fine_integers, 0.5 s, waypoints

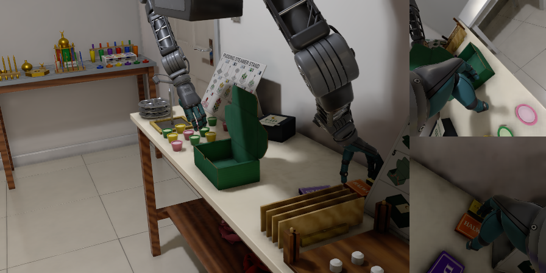R 358 -274 846, -3 -3 -100, 99 -12 -3, 76, tips 15 1 125, 21 92 126, 4 92 125, -12 93 122. L 42 216 927, 22 9 -97, 4 99 10, 66, tips 15 -7 125, 21 -87 125, 4 -87 126, -13 -88 122. Base. Camera -488 -1181 1427, 35 87 -35, 92 -40 -5
35762,-27433,84622,-23545,-20785,668,7572,1505,149,12471,2087,9205,12562,442,9238,12529,-1232,9298,12203,4207,21600,92684,674,29185,1403,6558,1547,-652,12451,2077,-8696,12521,433,-8723,12556,-1267,-8772,12158,0,0,0

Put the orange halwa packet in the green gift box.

35266,-27367,82182,-23710,-21019,305,7588,1523,100,12435,2089,9189,12564,446,9277,12495,-1229,9312,12203,4158,21609,92696,674,29184,1394,6564,1549,-632,12449,2074,-8682,12595,425,-8654,12536,-1264,-8790,12158,4,-3,-1
